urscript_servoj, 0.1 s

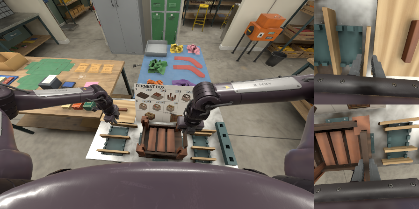R joints 99 44 -114 131 -72 -6 -2, 331 -150 222, 0 1 -100, -7 -100 0, 11. L joints 87 49 -122 93 -55 -4 36, 457 287 95, 0 0 -100, 99 -12 0, 22. Torso joints 885. Base. Head 0 55. Camera 128 0 765, 57 0 -82, 0 -100 0
servoj([1.7322, 0.7755, -1.9854, 2.2833, -1.2609, -0.1062, -0.0298]) # right
rq_move(230) # right
servoj([1.5170, 0.8605, -2.1363, 1.6205, -0.9675, -0.0694, 0.6323]) # left
rq_move(204) # left
set_torso([0.885])
set_base([0.000, 0.000, 0.0000])
set_head([-0.0006, 0.9614])

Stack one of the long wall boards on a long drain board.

servoj([1.7243, 0.7633, -1.9894, 2.2672, -1.2635, -0.1025, -0.0331]) # right
rq_move(255) # right
servoj([1.5100, 0.8568, -2.1369, 1.6124, -0.9617, -0.0693, 0.6287]) # left
set_base([0.000, 0.000, 0.0002])
set_head([0.0010, 0.9609])
